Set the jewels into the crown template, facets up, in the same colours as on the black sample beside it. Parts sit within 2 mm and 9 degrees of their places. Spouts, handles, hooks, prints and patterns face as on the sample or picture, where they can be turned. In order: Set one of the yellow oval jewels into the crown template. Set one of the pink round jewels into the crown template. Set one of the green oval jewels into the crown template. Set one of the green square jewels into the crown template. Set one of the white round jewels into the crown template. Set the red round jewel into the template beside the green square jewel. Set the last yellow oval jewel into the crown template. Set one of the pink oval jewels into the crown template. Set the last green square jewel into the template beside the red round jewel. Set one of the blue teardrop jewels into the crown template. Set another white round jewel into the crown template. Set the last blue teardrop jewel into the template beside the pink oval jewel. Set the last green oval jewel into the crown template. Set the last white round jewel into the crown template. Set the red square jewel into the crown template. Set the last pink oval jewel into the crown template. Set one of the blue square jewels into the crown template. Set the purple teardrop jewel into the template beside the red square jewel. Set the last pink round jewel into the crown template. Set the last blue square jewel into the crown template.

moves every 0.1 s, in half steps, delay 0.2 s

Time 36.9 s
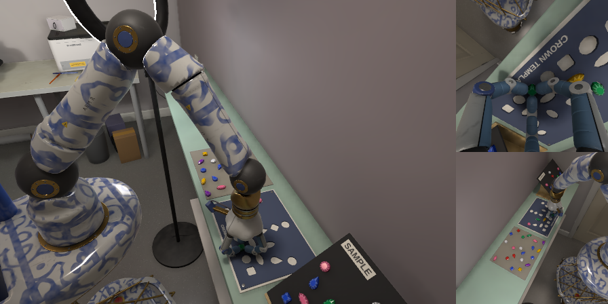C537 R511651353500600500583500556016t500483632i515507632m486508632e460529373

Rt500499500i499500500m501500500
Ri501501500m499500500
Rt500498500i502501500m498501500
Rt500498500
Rt500498500m498501500
Ri502501500
Rt500499500i503501501m498501501
R500494500
R500484500i502501501m498501501
R498476510i500501500m499501500
R494478525t500500501
R488484547
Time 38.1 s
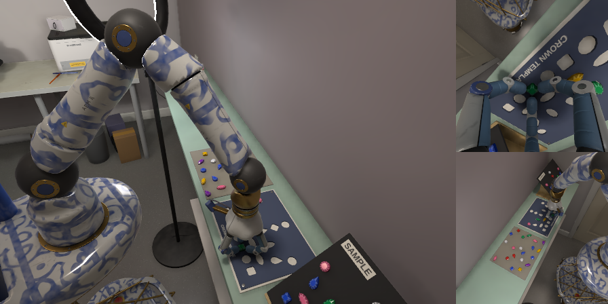C537 R511649353500600500583500556023t500481632i518509632m483509632e458527374

R482486568500498500500
R478490583
R478492594
R477494600
R474494601502498502500
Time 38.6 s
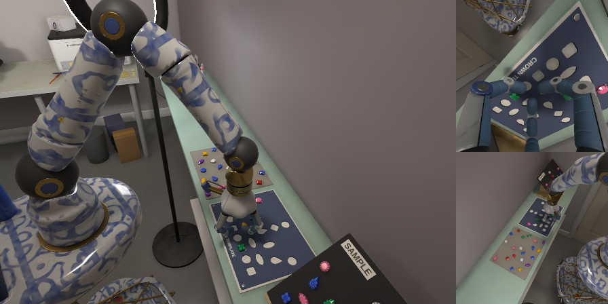C537 R507645369501600500582500557023t500481633i517509632m483510632e450524381

R473496601
R475498599500498500500
R475498599
R474500601500498500500e472508544
R475502599502496500500e474512544
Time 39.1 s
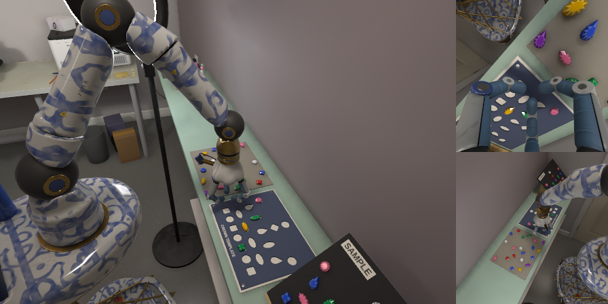C537 R500644396500600499582500558023t500481633i517509632m483510632e442524392

R475502599
R477502600
R477504600500498500500
R476504595
R477504585
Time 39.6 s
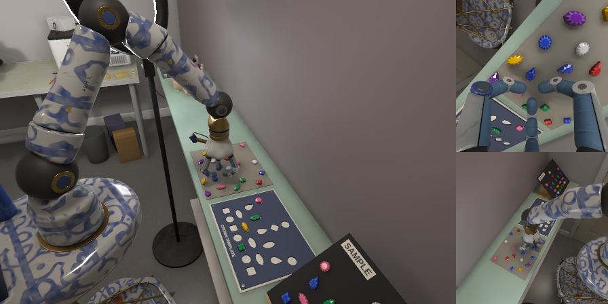C537 R493645423500600500581500559023t500481633i517509632m483510632e436528404

R484504568502498498500
R490506549
R493504529
hold
hold
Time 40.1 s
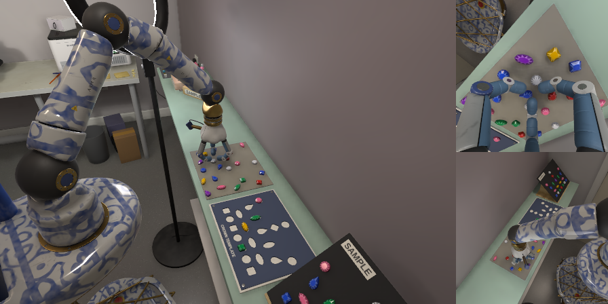C537 R488646441500600500580500560023t500481633i517509632m483510632e433532410

hold
hold
R500510500
R500518500
R500522500
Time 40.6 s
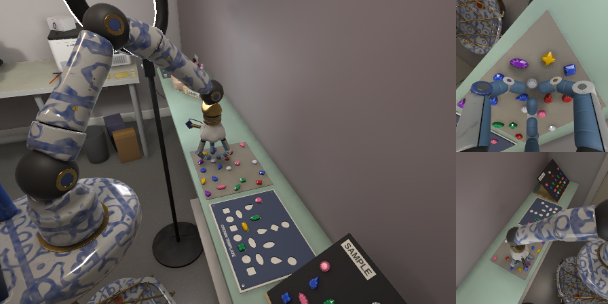C537 R488646442500600500580500560023t500481633i517509632m483510632e434532411

R500520500
R500516498
R500510500
R500504500
hold
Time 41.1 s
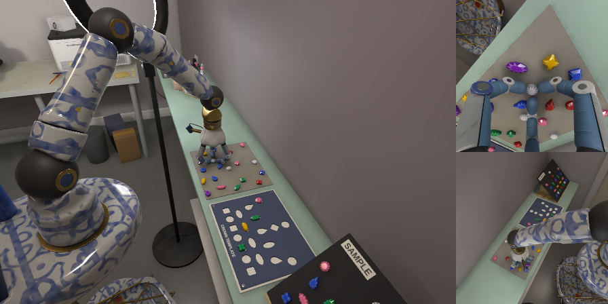C537 R488651442500600500580500560023t500481633i517509632m483510632e435535412

hold
Rt500505500i496498500m504498500
hold
Rt500505500i496498500m504498500
Rt500499500i499500500m500499500
Rt500501498i497499498m503498498
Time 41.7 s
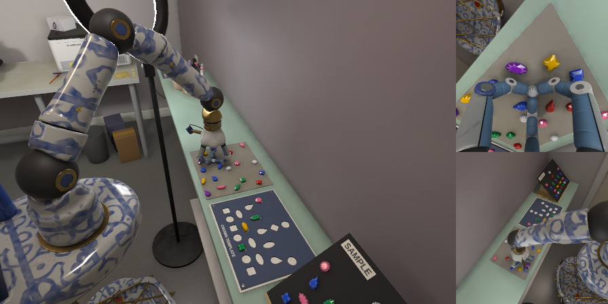C537 R488652442500600500580500560016t500485633i515508633m486509633e435535412

Rt500502498i496498497m504497497
Rt500503498m504498497
hold
R500496500
R500486500
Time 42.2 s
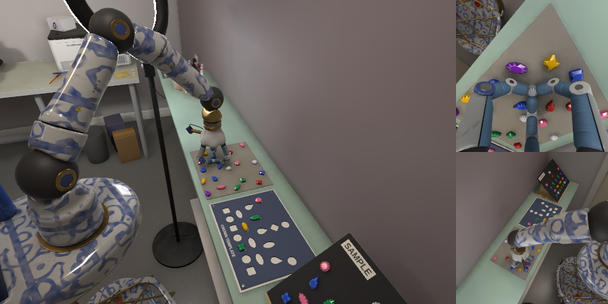C537 R488652442500600500580500560015t500485632i514508632m487508632e435535412

R502476490500502500500i497497499
R507474471500506500500
R513478447500510502500
R519482426500512502500
R524486409500516500500e510478467
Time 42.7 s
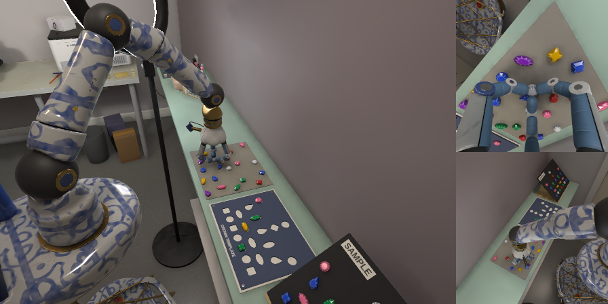C537 R490646436500600500582500557015t500485632i514507633m487508631e435531408

R526490397500518500500
R527494393500518500500
R529496389498518500500i496498497m503498499
R529496391498520500500
R528496393498520500500
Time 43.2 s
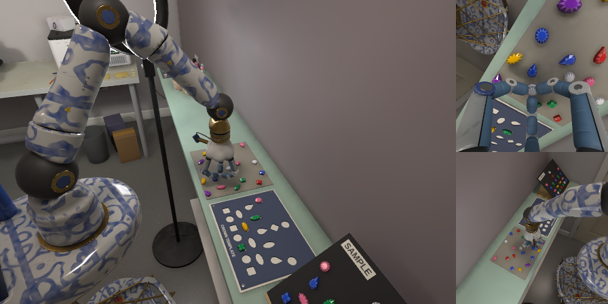C537 R498644406500600501591500542015t500485632i514507632m487508632e439525397

R527498391500520500500
R527500391500518500500
R527500391498518502500
R529500391498518502500e533508471
R529502391498520500500e536512470
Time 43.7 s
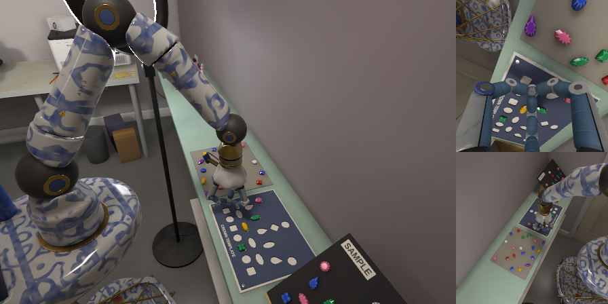C537 R504644380500600501596500527014t500485632i514507632m486508632e447524387

R528502393500520500500e536512466
R526500399500518500500
R524502409498516500500
R519502426498512498500
R513502445498510498500
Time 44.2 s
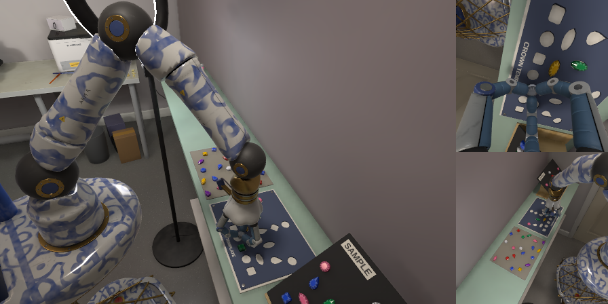C537 R512644353499600500599500510014t500485632i514507632m486508632e457527377

R508502467
R504502489500502500500
R502500498
Ri497497497
hold
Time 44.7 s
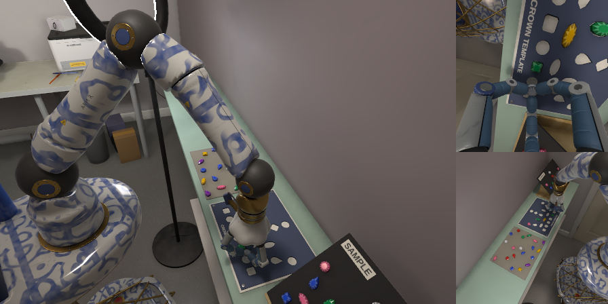C537 R514645345500600500600500506014t500485632i514507632m486508632e460529374

R500504500
R498514500
R498520500
R498522502
R500518502
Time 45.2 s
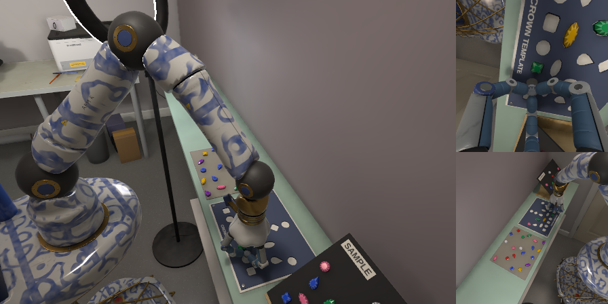C537 R514647345500600500600500506015t500485632i514507632m486508632e461530374

R500512500
R500508498
R500506500
R500504500
hold
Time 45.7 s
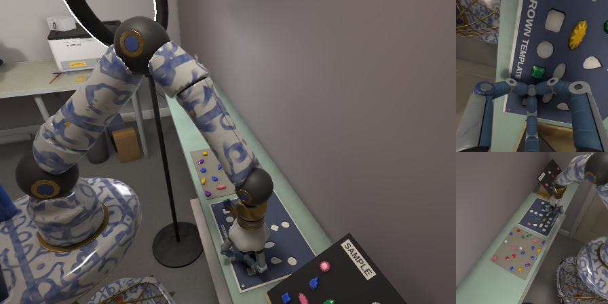C537 R514651345500600500600500506015t500485632i514507632m486508632e463531374

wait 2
Rt500501500i498499499m502499499
Rt500501500i499500500m501500500
Rt500499500i501501500m499501500
Rt500498500i502501500m498501500
Rt500497500i503501500m497501500
Rt500497500i502502500
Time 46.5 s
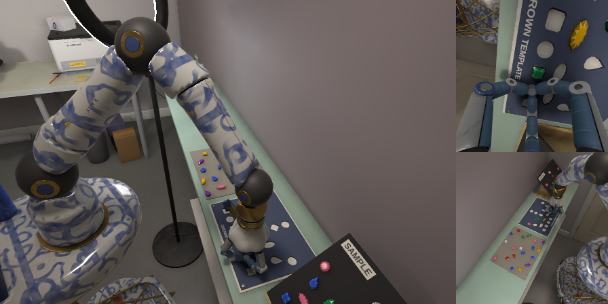C537 R514651345500600500600500506016t500484632i514507632m486508632e463532374

Rm498501500
hold
R500494500t500499500i501501501
R500482500
R498478512
R497480530500498500500
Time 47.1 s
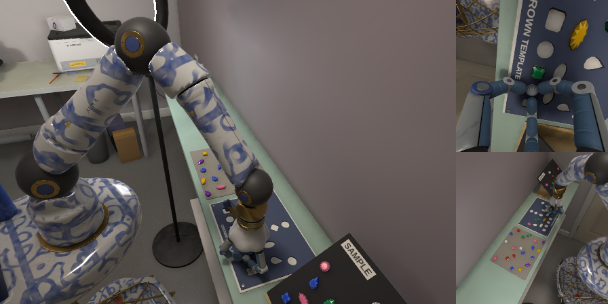C537 R514650345500600500600500506022t500481632i517509632m483509632e462531374

R495484552500494500500
R493488574500492500500
R492492592500490500500
R492492604500490500500e471496552
R492494608500490502500
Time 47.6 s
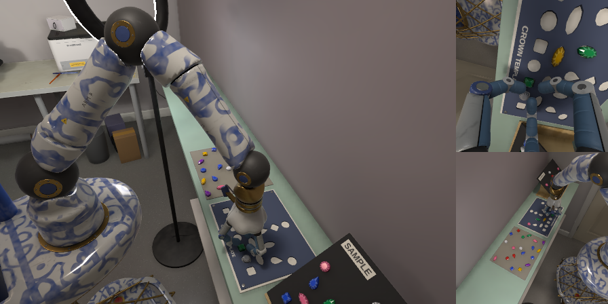C537 R512646358500600500599500510023t500481632i517510633m483509632e456528380

R491496612500488502500
R491496610500488500500
R489498610500488500500
R489498610502488500500
R491498610502488500500
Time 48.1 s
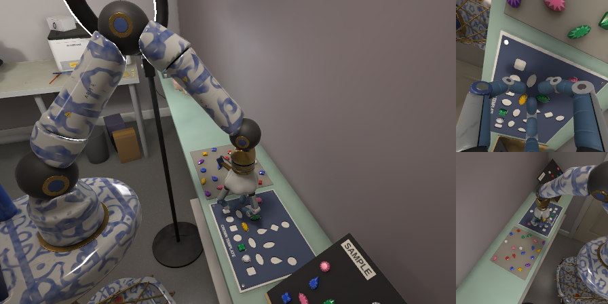C537 R510644387500600499598500520023t500481632i517510633m483509632e448528394

R491500610500490500500
R491502610500490500500
R491502610502488498500
R491502610502488498500
R491502610502488500500
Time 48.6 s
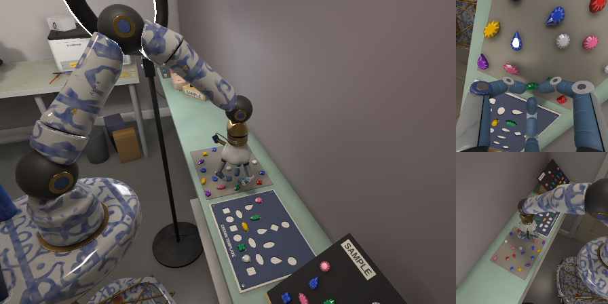C537 R507644416500600499595501530023t500481632i517510633m483509632e444533405

R491504610500488500500e488536547
R490504604500490500500e488538545
R492504596502490498500e494538537
R495504576502492498500e498530526
R495506554502494500500
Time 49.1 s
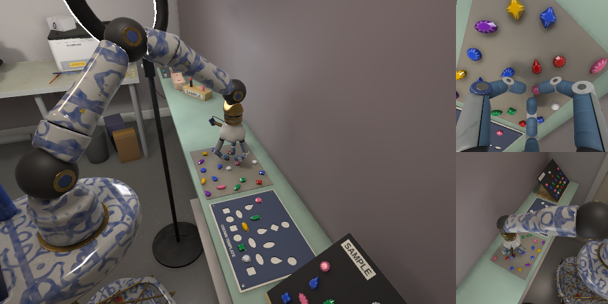C537 R504645445500600499592501540023t500481632i517510633m483509632e441542416

R497504532
hold
hold
R500500498
hold
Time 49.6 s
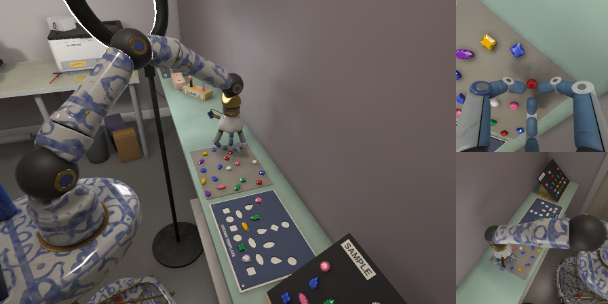C537 R503646455500600500590500543023t500481632i517510633m483509632e442546419

R500506500
R500514500
R500520498
R500520498
R500518500
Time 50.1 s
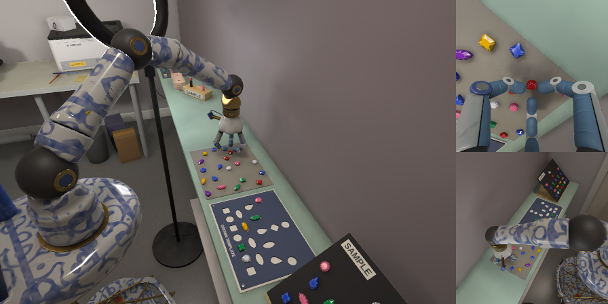C537 R503648455500600500590500543023t500481632i517510633m483509632e442547419

R500514500
hold
R500502500
hold
hold
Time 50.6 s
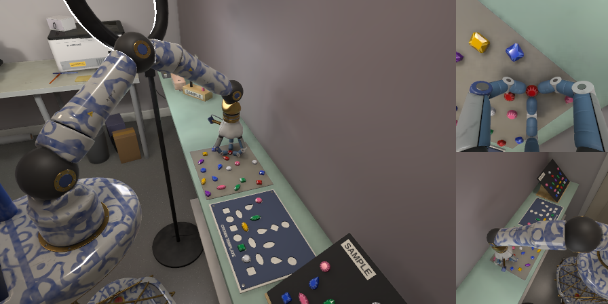C537 R504652455500600500590500543023t500481632i517510633m483509632e443548420

Rt500503500i498499500m502499500
Rt500505500i496498500m504498500
Ri496498500m504498500
Rt500504500i496498500m504498500
Rt500500499i498499499m502499499
Rt500502498i496497497m504498497
Rm504498496
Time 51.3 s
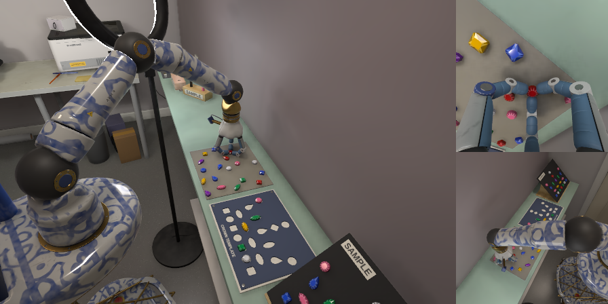C537 R504652455500600500590500543016t500485633i514508633m486508633e443548420

hold
R500500500i497499498m503498498
R500490500
R501480496
R499476482
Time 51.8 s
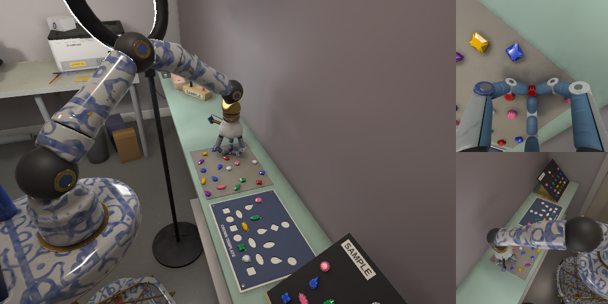C537 R504651455500600500590500543015t500485632i513507632m487508631e443548420

R501476462
R503478438500498500500
R504482417500496500500
R504488403500496500500
R506492395498496500500
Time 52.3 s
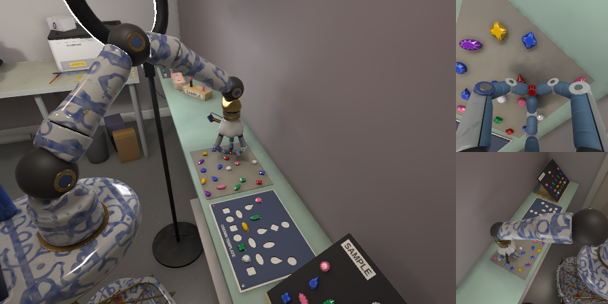C537 R504646445500600501590500544015t500485632i513508632m487508631e442539413

R506494393498494502500
R504494395e507472461
R504496395500496500500e507474461
R504498393500496500500
R506500393500496502500t500502498i498498498m502498499
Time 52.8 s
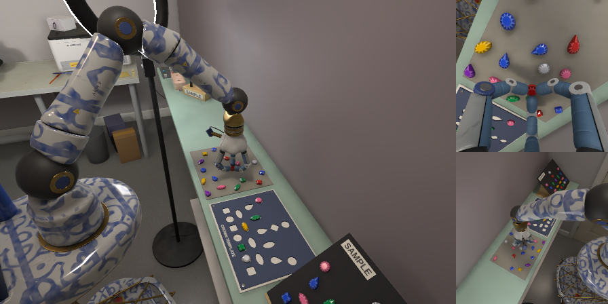C537 R506644418500600500588500548015t500485632i513508632m487508631e444530401

R506500393498496502500
R504500395498496500500
R504500395498496500500
R504500393500496500500
R506502395500496502500
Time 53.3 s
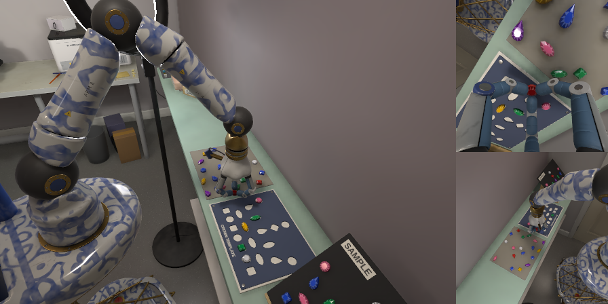C537 R507644390500600501586499551015t500484632i513508632m487507632e448525388

R504502403500496500500
R504502416498496500500
R503502438
R503502460
R501502480500498500500
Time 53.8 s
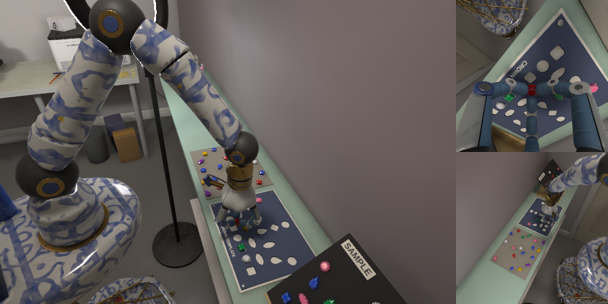C537 R508644364500600500584500554015t500484632i513508632m487507632e453524377

hold
hold
hold
R500510500
R500518500498502500500
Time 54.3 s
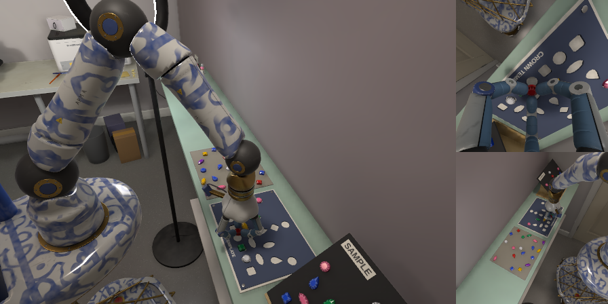C537 R509645361500600500583500555015t500484632i513508632m487507632e453524376

R500522500
R500520502500500500500
R498516500
R500512500
R500508500
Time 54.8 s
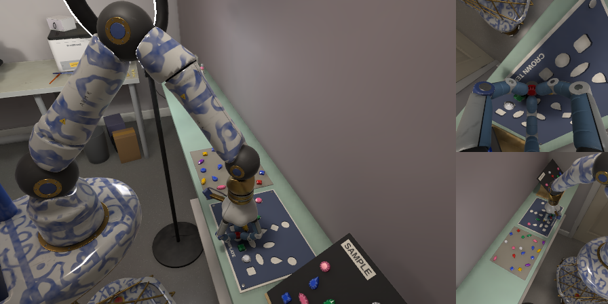C537 R509650361500600500584500555015t500484632i513508632m487507632e456527377

R500504500t500503498i499497499
R500502500
hold
hold
Rt500502499i499499499m501499499
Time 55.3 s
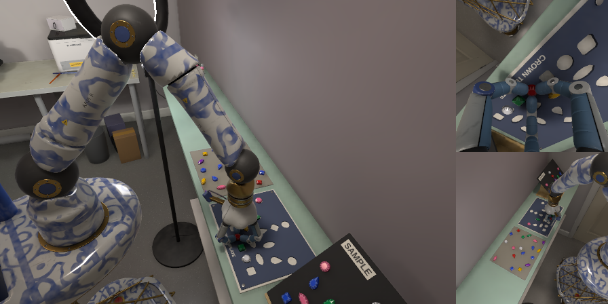C537 R509651361500600500584500555015t500485632i514507632m486507632e457527377

Rt500501500i499500500m501500500
Rt500499500i501501500m499501500
Rt500498500i502501500m498501500
Rt500497500m497501500
Ri502501500m498501500
Rt500498501i501502501
Rm499501501
R500494500
R500482500
R494476509e482490509
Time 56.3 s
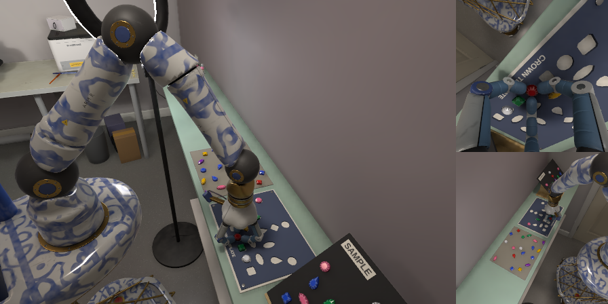C537 R509651361500600500584500555021t500481632i516509632m484509632e457527377

R488476524500498500500
R478482547500494500500
R468486566500492500500
R460488580500490500500
R454490591500490500500
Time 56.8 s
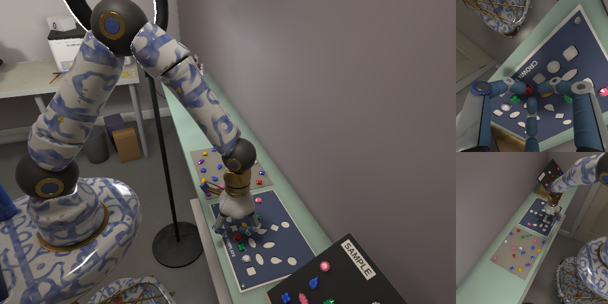C537 R504645370500600500582500558022t500481633i516509633m483509633e450523380

R451494595500488502500
R453498595500488502500
R453500595502488500500
R453502597502490500500
R454504592500490500500e467502537
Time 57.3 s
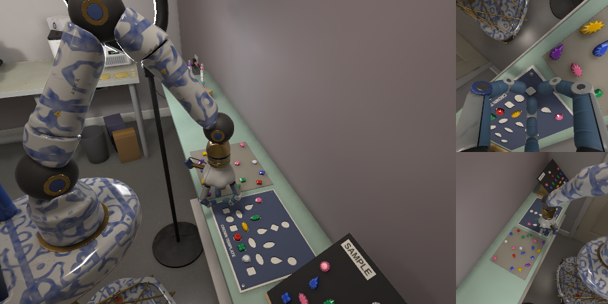C537 R493644392500600499576500565022t500481633i516509633m483509633e438520388

R459506582500490500500e472506536
R466506565502492500500
R478506547502494502500
R487504528
hold
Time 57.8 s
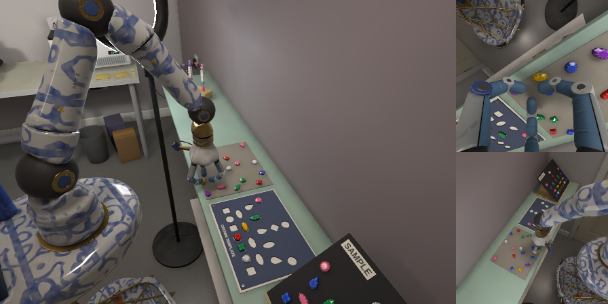C537 R482645413500600500570500571022t500481633i516509633m483509633e432521396

hold
R500500498
hold
R500506500
R500514498
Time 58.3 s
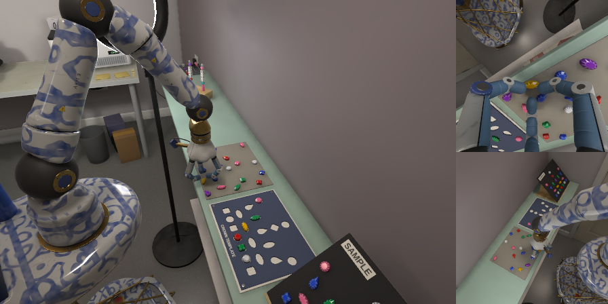C537 R481646416500600500570500572022t500481633i516509633m483509633e432521396

R502520498
R502522500
R500518502
R500512500
R500506498
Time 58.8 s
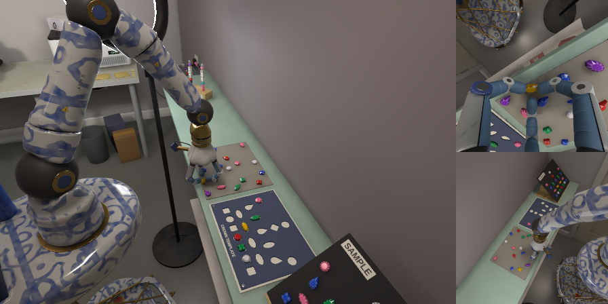C537 R481650416499600500570500572022t500481633i516509633m483509633e435524398

hold
hold
hold
Rt500505500i496498500m505498500
hold
Rt500505500i496498500m505498500
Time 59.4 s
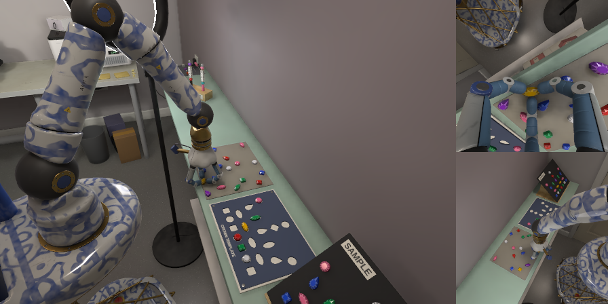C537 R481652416500600500570500572022t500481633i516509633m484509633e435524399

Rt500500499i499499499m501499499
Rt500502498i496498497m504497497
R500502500t500503497i495497496m505496496
Ri495498497m505497496
hold
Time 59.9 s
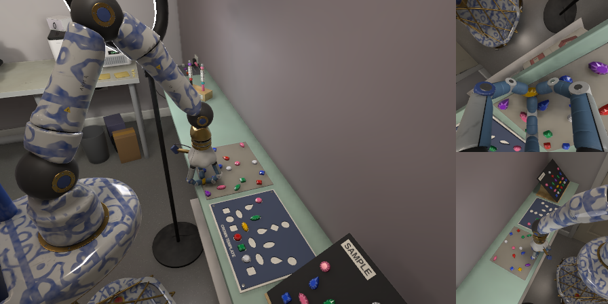C537 R481652416500600500570500572016t500484633i514507633m486508633e435524399

R500494500
R500484500
R503476492
R514474478500496500500
R525478460500492500500
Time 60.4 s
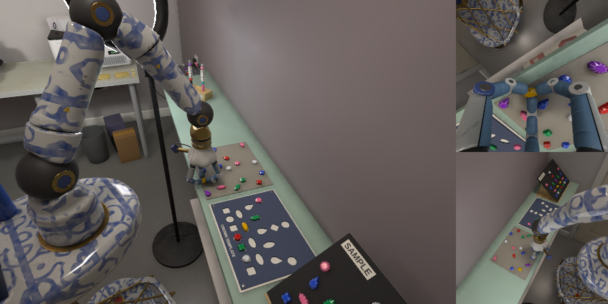C537 R481649416500600500570500572016t500484633i514508632m486508633e434523397

R536482441500486500500
R545486427500484500500
R550488419500482500500
R553492416500482500500
R553496414500482500500
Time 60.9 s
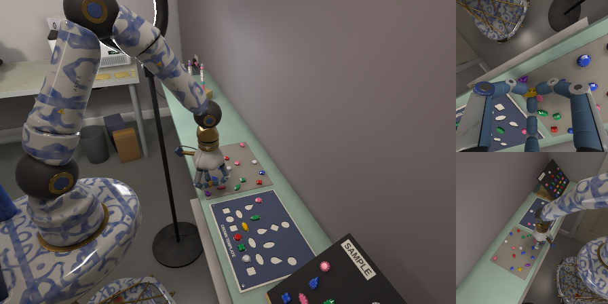C537 R490644402500600500562500579016t500484633i514508632m486508633e439520388

R553498414500482500500e537508472
R553498414498480500500
R553500414498480500500
R553502414500482498500
R551502417500482498500
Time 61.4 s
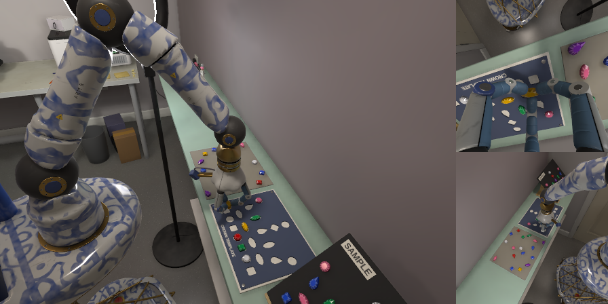C537 R504644379499600500547500588016t500484633i514508632m486508633e450523379

R545502427500484500500
R536502441498488500500
R526504458498490500500
R514502476
R506500491500498498500
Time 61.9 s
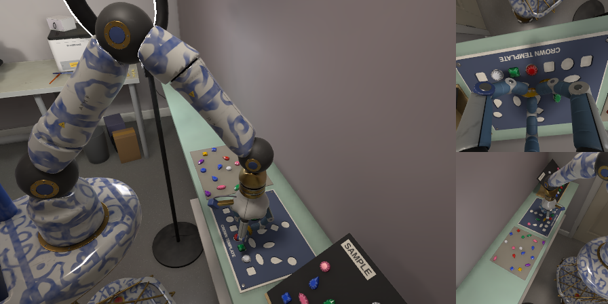C537 R516644359499600500534500594016t500484633i513508632m486508633e458527371

hold
hold
R500500500
R500506500500502500500
R498516500500506500500
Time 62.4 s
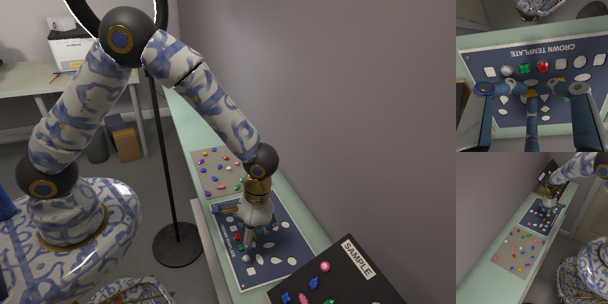C537 R518644357500600500532500595016t500484633i513508632m486508633e459527370

R498522500500508500500
R498524500500506500500
R500522500500504500500
R500516500
R500510500
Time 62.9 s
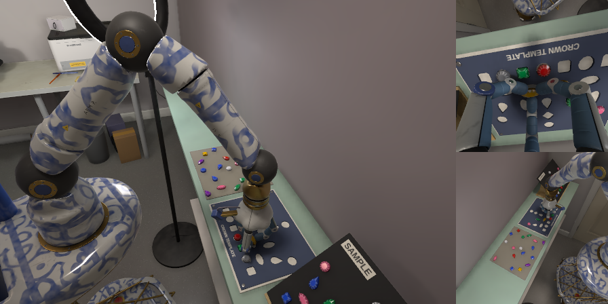C537 R517650357500600500537500593016t500484633i513508632m486508633e462529370

R500506500
R500504502
hold
hold
Rt500502499i498499499m503498499
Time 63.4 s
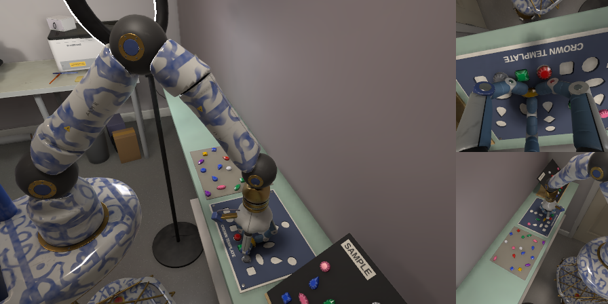C537 R517651357500600500537500593016t500484632i513507632m486508632e462530370

Rt500501500i500500501m501500500
Rt500499500i501501500m499501500
Rt500498500i502501500m498501500
Rt500497500i503502500m497502500
R500502500
Rt500497501
Ri502501501m498501501
